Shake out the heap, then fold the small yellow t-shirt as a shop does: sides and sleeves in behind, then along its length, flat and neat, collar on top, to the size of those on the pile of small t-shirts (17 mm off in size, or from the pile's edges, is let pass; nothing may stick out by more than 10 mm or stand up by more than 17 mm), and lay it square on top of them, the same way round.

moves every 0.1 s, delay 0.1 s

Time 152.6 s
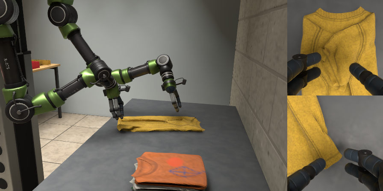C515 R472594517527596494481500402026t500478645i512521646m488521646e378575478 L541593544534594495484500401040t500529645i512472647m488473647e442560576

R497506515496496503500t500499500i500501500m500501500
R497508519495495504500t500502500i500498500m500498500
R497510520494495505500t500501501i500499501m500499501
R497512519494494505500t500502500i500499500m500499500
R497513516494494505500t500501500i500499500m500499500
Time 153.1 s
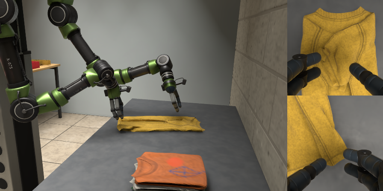C515 R471597522523597491486494401023t500480645i512519646m488519646e382574480 L541593544534594495484500401040t500529645i512472647m488473647e442560576

R498514512494494505500
R498515509494494505500
R499517505
R499518502
R499518500499499501500
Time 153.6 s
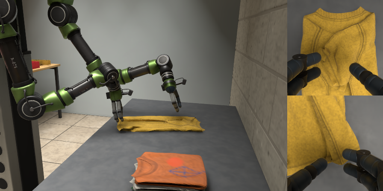C515 R471603527518597484494485401021t500480645i512519646m488519646e386573483 L542593545534594495484500401040t500529645i512472647m488473647e442560576

R498518500
R499514500
R499512500
hold
hold
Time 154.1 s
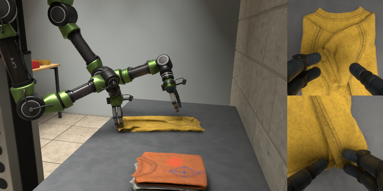C515 R471609527517597483495484401021t500480645i512519646m488519646e385574482 L541593544534594495484500401040t500529645i512472647m488473647e442560576

hold
hold
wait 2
Rt500504499i500497500m500497500
Rt500507498i500495499m500495499
Rt500508497i500494498m500494498
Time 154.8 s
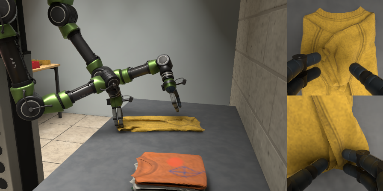C515 R471610527517597483495484401018t500482645i512517646m488517646e385574482 L542593545534594495484500401040t500529645i512472647m488473647e442560576

Rt500506498i500495498m500495498
Rt500504499i500496499m500496499
hold
Rt500502500i500498500m500498500
Rt500502500i500498500m500498500
Ri500498500
Rt500502500i500498500m500498500
Rt500502500i500498500m500497500
